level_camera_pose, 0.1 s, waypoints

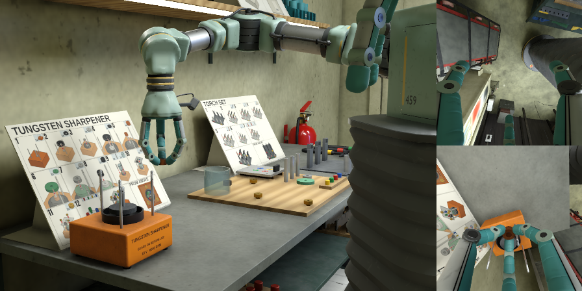R -124 204 1096, 1 100 0, 18 0 -98, 15, tips 0 -16 146, 14 7 146, -14 8 146. L 179 11 476, 0 100 0, -17 0 99, 142, tips 0 82 147, 71 -41 147, -71 -41 147. Base. Camera 397, 0 16 99, 100 0 0
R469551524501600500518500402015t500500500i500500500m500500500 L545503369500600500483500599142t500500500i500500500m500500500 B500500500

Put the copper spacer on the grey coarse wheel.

R461549517500600500512500401001t500512495i487491492m513491492 B500501501
